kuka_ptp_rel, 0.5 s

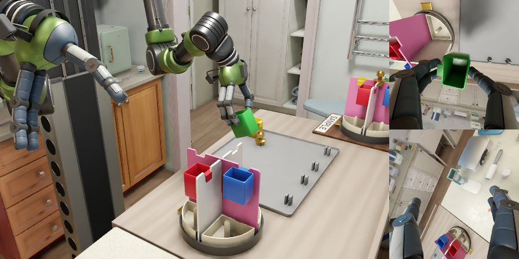R joints 30 18 120 43 -75 119, 631 -431 443, 65 -21 -73, -68 -59 -44, 126, tips 0 -75 146, 12 74 147, -12 74 147. L joints -23 13 106 -39 -111 -78, 561 82 247, 32 -15 -94, 4 99 -15, 49, tips 0 33 145, 12 -33 146, -12 -33 146. Torso joints 826. Base. Camera 1049 -656 629, -60 68 -43, 76 65 -3

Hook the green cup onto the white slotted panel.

R: PTP_REL {A1 0.00, A2 -0.03, A3 0.10, A4 -0.01, A5 -0.04, A6 0.03}
L: PTP_REL {A1 -5.57, A2 11.79, A3 -10.11, A4 -9.51, A5 5.73, A6 -27.98}
L: GRIP(34.4)
